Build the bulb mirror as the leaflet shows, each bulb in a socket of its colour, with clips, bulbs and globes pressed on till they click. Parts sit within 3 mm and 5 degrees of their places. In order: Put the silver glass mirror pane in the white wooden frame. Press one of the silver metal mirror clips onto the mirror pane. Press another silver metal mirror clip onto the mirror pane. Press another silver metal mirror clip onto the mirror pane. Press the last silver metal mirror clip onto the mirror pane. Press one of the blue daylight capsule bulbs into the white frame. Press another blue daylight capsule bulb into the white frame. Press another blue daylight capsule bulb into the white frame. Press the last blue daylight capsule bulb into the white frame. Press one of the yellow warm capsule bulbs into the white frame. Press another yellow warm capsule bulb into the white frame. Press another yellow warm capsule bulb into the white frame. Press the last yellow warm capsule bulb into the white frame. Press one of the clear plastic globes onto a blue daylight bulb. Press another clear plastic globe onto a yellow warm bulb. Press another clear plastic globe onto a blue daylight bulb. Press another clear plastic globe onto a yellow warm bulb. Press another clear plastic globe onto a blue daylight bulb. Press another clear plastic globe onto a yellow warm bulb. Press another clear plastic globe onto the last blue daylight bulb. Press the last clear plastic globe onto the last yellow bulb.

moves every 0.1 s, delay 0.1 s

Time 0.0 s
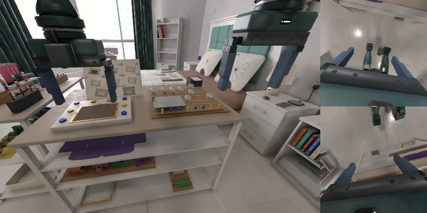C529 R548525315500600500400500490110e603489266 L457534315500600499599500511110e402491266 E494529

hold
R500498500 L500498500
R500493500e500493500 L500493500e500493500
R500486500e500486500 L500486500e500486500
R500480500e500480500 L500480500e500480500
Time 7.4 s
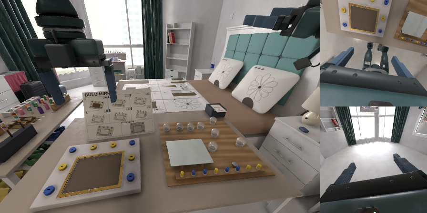C529 R568486352450477584414524455110e632535252 L457534315500600499599500510110e402491266 E494529

R511478465544503496500e500542501
R513491474542508491500e497539506
R512505491535513487500e495531511
R508519509526516484500e495522511
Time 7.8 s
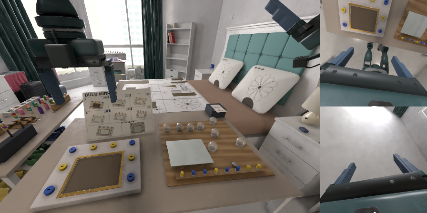C529 R573477339449436558416551482110e633553253 L457534315500600499599500510110e402491266 E494529

R501525517522517483500e495516513
R493529519520516481500e494513515
R485534519519513479500e493512517
R477538519519511476500e492511519
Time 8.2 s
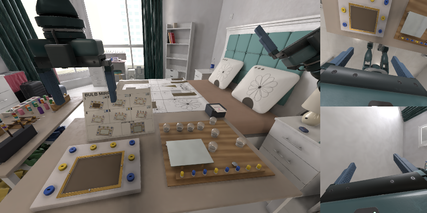C529 R573486344444432546432570521110e630560258 L457534315500600499599500511110e402491266 E494529

R470542518518509475500e492508519
R465546517518507474500e492505519
R461550516518505473500e491503521
R459553514518503471500e491502520
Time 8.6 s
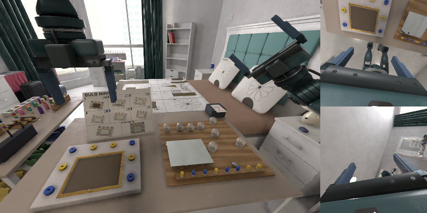C529 R561504351426444537464579550110e627564266 L457534315500600499599500511110e402491266 E494529

R458556512518501470500e490500521
R460559509517498470500e490497521
R462562507517496470500e490494521
R466564505517494469500e490493520
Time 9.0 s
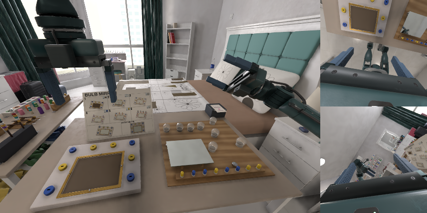C529 R544528356408471526497571570110e622565275 L457534315500600499599500510110e402491266 E494529

R472565504516493468500e490491519
R480564503515492468500e490489519
R487562503515491469500e491489516
R494559503514490470500e491486516
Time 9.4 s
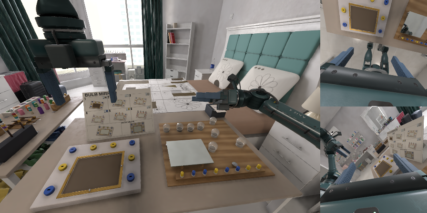C529 R533556358401511512516548586110e618561284 L457534315500600499599500510110e402491266 E494529

R501556502512489470500e491485515
R509553503511489470500e491485514
R515549504510489471500e491488512
R520542505509490473500e492486511
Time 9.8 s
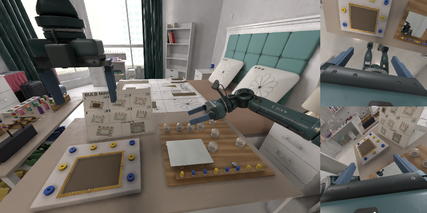C529 R533579358414550502517524596110e614555290 L457534315500600499599500511110e402491266 E494529

R525537505508490474500e492485511
R528531506507491475500e493485509
R530525506506491476500e493487508
R530520506505492478500e495488505
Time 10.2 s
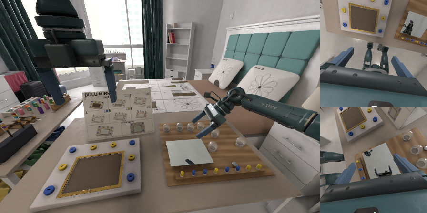C529 R544595361438579498507508599110e611550294 L457534315500600499599500511110e402491266 E494529

R530515506504493480500e495488506
R529511506503494482500e495488504
R526508506502495485500e495489504
R523506505502496487500
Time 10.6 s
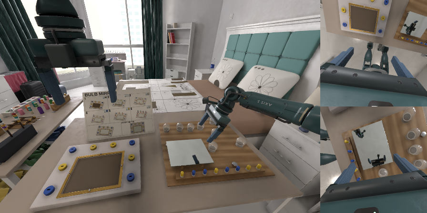C529 R557602363464593498497501600110e609545297 L457534315500600499599500510110e402491266 E494529

R520503504502497488500
R517501503501498490500
R513501502500498493500
R508501502500499496500
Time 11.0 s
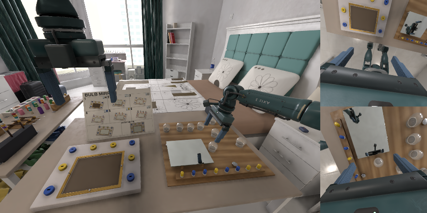C529 R565603365481598499492500600110e607542298 L457534315500600499599500511110e402491266 E494529

R503500501
hold
R500500500
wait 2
R500502500 L505509505500495500500
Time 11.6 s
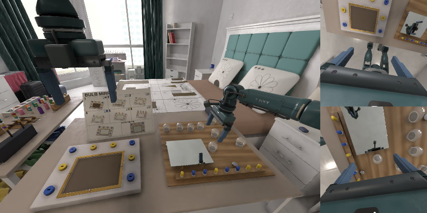C529 R568604365484599498491500600110e607542298 L457534315500600499599500511110e402491266 E494529

R500504500 L511520510499490499500
R500505500 L517530515499485499500
R500506500 L520535518499482498500
R500507500 L522538519499481498500e517505519
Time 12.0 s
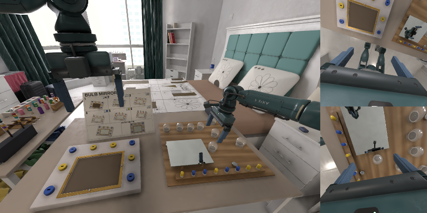C529 R568605365484599499491500600110e607542298 L461541319501600498597500523110e405492270 E494529

R500508500 L522538520499480498500e519505519
R500509500 L522538520499480498500e520507520
R500510500 L521538520499480498500e519510521
R500511501 L521538519499481498500e520511521
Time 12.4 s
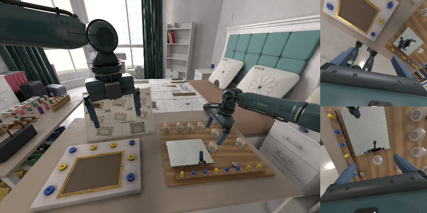C529 R568608365484599498491500600110e607543298 L471557327504600497587498550110e413495278 E494529

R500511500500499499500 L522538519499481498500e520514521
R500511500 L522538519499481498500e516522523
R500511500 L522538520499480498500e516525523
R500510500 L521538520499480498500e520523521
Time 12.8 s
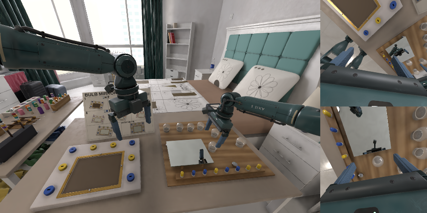C529 R568613365485599498490500600110e606545299 L480574335507600497569498572110e421502288 E494529

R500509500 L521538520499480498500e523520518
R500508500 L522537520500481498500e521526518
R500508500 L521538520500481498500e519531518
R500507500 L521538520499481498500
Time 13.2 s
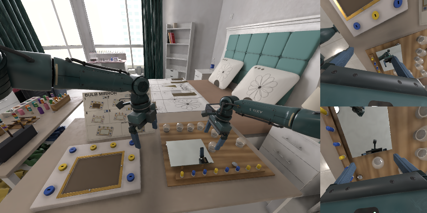C529 R568617365485599498490500600110e606547299 L489590343510599497545498589110e430512296 E494529

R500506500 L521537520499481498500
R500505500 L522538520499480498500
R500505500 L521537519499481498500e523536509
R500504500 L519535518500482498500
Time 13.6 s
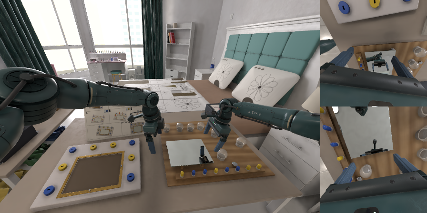C529 R568619365485599498490500600110e606548299 L498606352513599499518499598110e440526302 E494529

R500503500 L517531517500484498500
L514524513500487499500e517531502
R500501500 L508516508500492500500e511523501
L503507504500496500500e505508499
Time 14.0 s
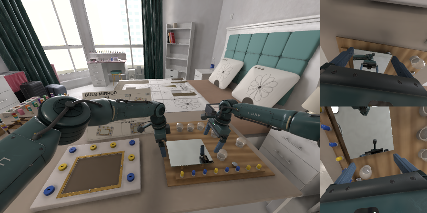C529 R568621365485599498490500600110e605548299 L506619358515599501494500600110e450540304 E494529

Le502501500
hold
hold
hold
